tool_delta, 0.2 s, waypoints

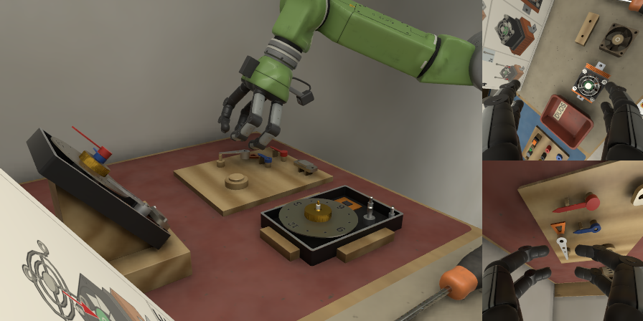R -15 227 660, -50 85 -19, 35 0 -94, 35, tips 19 -26 131, 18 25 131, -18 25 130, -18 -25 131. L 309 125 113, -39 90 -20, 47 38 79, 126, tips 18 74 147, 18 -74 147, -18 -74 147, -18 74 147. Camera 273, -1 37 93, 100 3 0

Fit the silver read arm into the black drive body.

R505500505500500500489t500507500i500495500m500495500r500505500 L500500500
